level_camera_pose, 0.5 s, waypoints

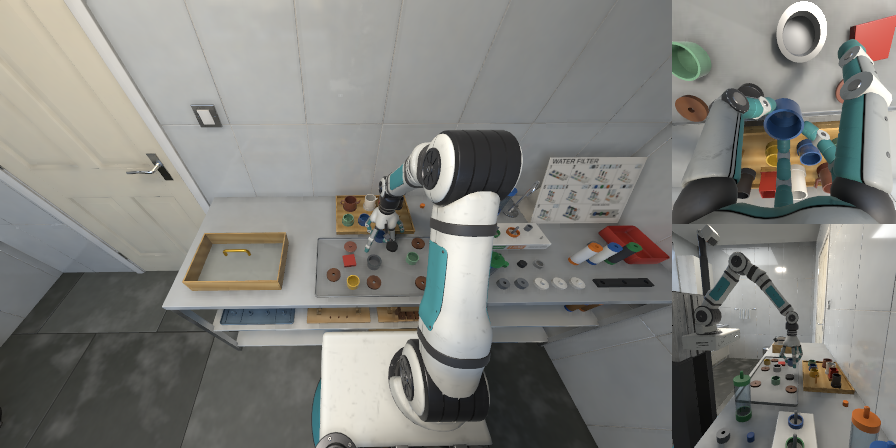R 181 730 548, 0 100 -1, -53 1 85, 42, tips 0 -29 146, 90 -30 145, 17 24 146, -17 23 146, -90 -29 145. Base. Camera 820, 0 77 64, 100 0 0
R545682387500600499447501585042t500500500i500500500m500500500r500500500l500500500 B500500500

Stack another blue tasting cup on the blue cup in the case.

R536682414500600500444500583028t500515493m492489495r508488494
